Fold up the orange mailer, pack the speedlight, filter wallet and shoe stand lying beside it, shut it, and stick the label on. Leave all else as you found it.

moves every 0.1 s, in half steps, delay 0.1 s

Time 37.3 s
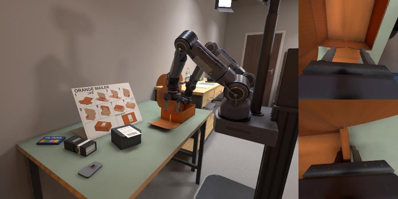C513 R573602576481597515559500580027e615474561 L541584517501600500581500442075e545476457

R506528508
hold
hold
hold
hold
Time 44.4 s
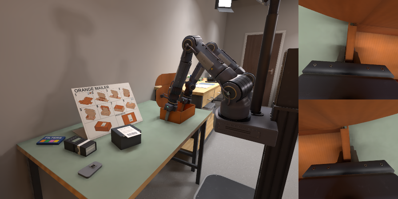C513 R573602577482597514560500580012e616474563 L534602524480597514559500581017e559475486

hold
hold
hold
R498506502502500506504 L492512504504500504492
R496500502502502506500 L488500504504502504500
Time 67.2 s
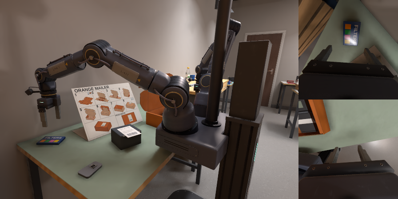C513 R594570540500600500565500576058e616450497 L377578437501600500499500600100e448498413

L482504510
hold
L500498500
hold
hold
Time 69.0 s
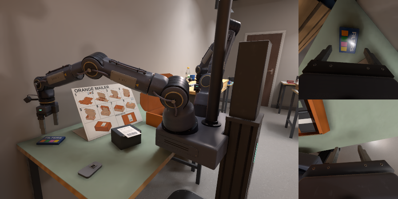C513 R595570541500600500565500576058e616450497 L375590439500600500497500600100e445507415

L502562500
L502554498
L502538498
L502520500
hold
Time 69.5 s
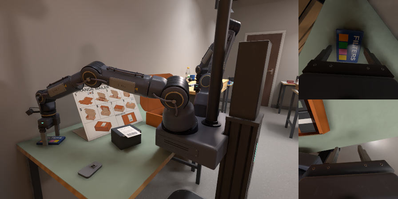C513 R595570541500600500565500576058e616450497 L375603439500600500497500600100e444515416

hold
L502496500500500500460
L502498500500500500460
L500498500500500500460
hold
hold
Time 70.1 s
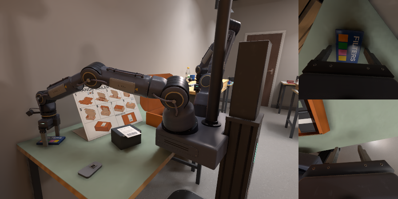C513 R595570541500600500565500576058e616450497 L375603439500600500497500600100e444515416

hold
hold
L502498500500500500460
L502498500500500500460
L502498500500500500490
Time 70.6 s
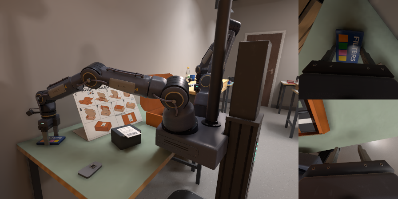C513 R595570541500600500565500576058e616450497 L375603439500600500497500600074e444515416

L502498498500500500490
L502498498500500500490
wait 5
L502452500
L504408500
L512390496
L526402490
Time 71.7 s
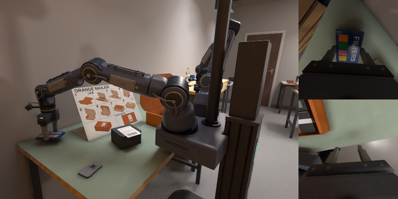C513 R595570541500600500565500576058e616450497 L375591439500600500497500600074e446504415

L552424478
L578452466e546400450
L594466459
L600472459
L600476459
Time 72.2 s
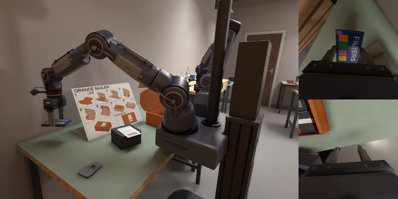C513 R595570540500600500565500576058e616450497 L393575431500600500497500600074e460478403

L598478463
L602480481
L600484507
L592492535
L586496559
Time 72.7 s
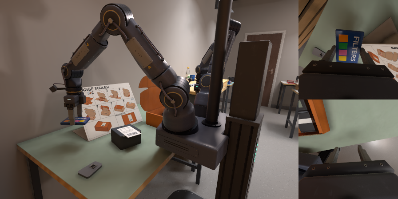C513 R595570540500600500565500576058e616450497 L420570428500600500497500600074e475462398

L580498567
L580498567502500500500
L580498569
L578498568
L560500552
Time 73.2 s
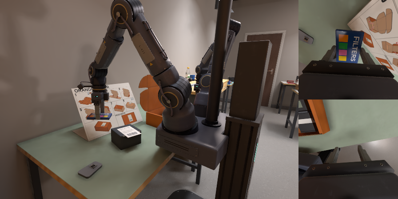C513 R595570541500600500565500576058e616450497 L442570447499600500497500600074e481458404

L540500534
L520498516
hold
hold
hold
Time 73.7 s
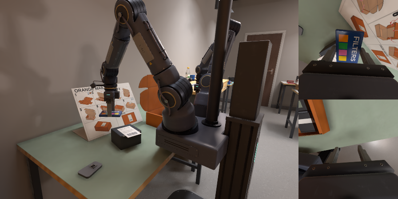C513 R595570541500600500565500576058e616450497 L450570453500600500497500600074e482458406

hold
hold
L500500498
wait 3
B498498500
B491490500
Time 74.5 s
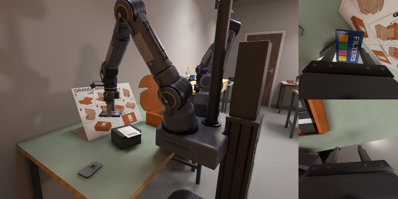C513 R595570541500600500565500576058e616450497 L450570453500600500497500600074e482458406

B481480500
B472470500
B466462499
B463458499
B461457500
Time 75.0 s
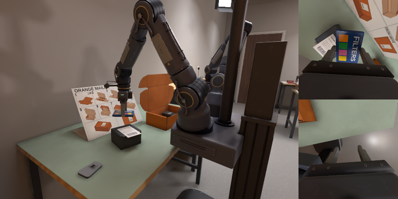C513 R618570544500600500565500576058e639450500 L473570456500600500497500600074e505458409

B463459500
B468465500
B475473500
B484483500
B494492500
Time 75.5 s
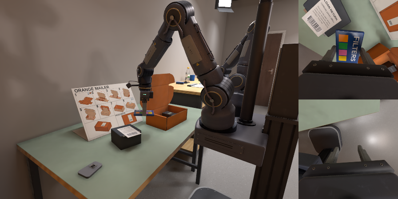C513 R642571547500600500565500576058e662450503 L496570459499600500497500600074e528458412

hold
hold
hold
L504498498500500500500
hold
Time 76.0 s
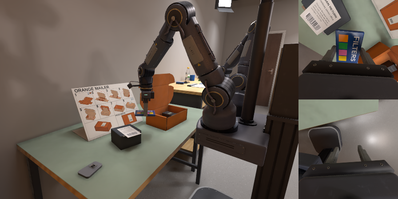C513 R641570547500600500565500576058e662450503 L496570460500600500497500600074e528458412

hold
L504500504500502500500
L524504532500516500500
L544508564500530500500
L553510580500534500500
L555510580500534500500
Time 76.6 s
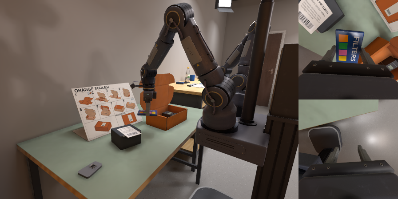C513 R641570547500600500565500576058e662450503 L502572469500600500512500599074e526459420

L555510580502536500500
L552510576502536500500
L554510578502536500500
L555510580500536500500
L550510576500534500500
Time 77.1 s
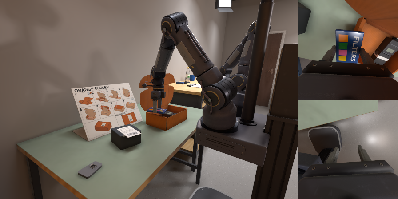C513 R641570547500600500565500576058e662450503 L517575491500600500545500589074e526464436

L550510574502534500500
L540506558502526500500
L526504538502516500500
L512502516500508500500
hold
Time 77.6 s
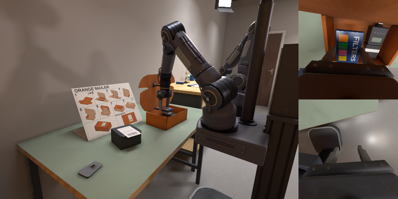C513 R641571547500600500565500576058e662450503 L527577507500600500565500576074e527469447

L500498498
L500498498502500500500
hold
L500498496
L500502498e492506500
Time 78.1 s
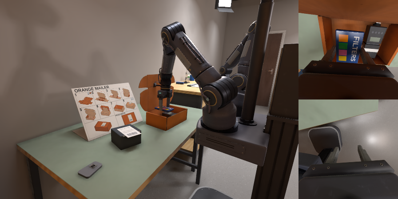C513 R641570547500600500565500576058e662450503 L527577507500600500565500576074e527468447

L500528500
L498556502
L496566502
L498568502500498500500
L498570502
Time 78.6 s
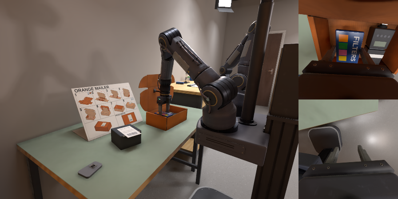C513 R641570547500600500565500576058e662450503 L526591508500600500564500576074e524476454

L498564504
L498546502
L500526498
L500510496
L502502498
